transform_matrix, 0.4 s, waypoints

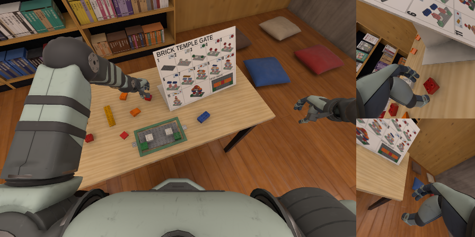R 390 -443 938, -2 0 -100, 98 -17 -2, 44, tips 13 11 104, 20 67 105, 5 68 105, -8 34 55. L 611 171 780, 0 1 -100, -97 24 0, 44, tips 13 -11 104, 20 -68 105, 5 -67 105, -8 -34 55. Base. Head 0 62. Camera 116 -1 1424, 47 0 -88, 0 -100 0
right matrix: 0.174 0.985 -0.017 0.390 0.985 -0.174 0.003 -0.443 0.000 -0.017 -1.000 0.938; gripper: 0.044; thumb: 0.013 0.011 0.104; index: 0.020 0.067 0.105; middle: 0.005 0.068 0.105; ring: -0.008 0.034 0.055
left matrix: -0.235 -0.972 0.004 0.611 -0.972 0.235 0.006 0.171 -0.007 -0.003 -1.000 0.780; gripper: 0.044; thumb: 0.013 -0.011 0.104; index: 0.020 -0.068 0.105; middle: 0.005 -0.067 0.105; ring: -0.008 -0.034 0.055
base: 0.000 0.000 0.000
head: -0.001 1.082

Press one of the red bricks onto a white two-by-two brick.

right matrix: 0.173 0.985 -0.015 0.390 0.985 -0.173 0.000 -0.443 -0.002 -0.015 -1.000 0.939; index: 0.020 0.068 0.105; middle: 0.006 0.068 0.105
left matrix: -0.252 -0.968 0.003 0.613 -0.968 0.252 0.007 0.166 -0.008 -0.002 -1.000 0.770; gripper: 0.045
